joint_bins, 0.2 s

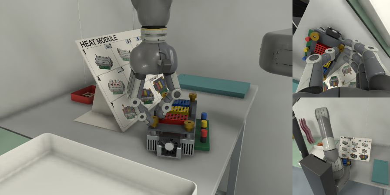R joints -56 29 -9 128 4 27 -28, 339 299 109, 0 0 -100, 52 85 -1, 13, tips 0 -19 176, 30 17 178, 0 17 178, -30 18 178. Torso joints 846. Base. Camera -67 699 361, 69 -64 -35, -68 -73 0

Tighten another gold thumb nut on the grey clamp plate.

129 130 129 127 129 127 128 23 128 128 128 128 128 128 128 128 128 128 128 128 128 128 128 128
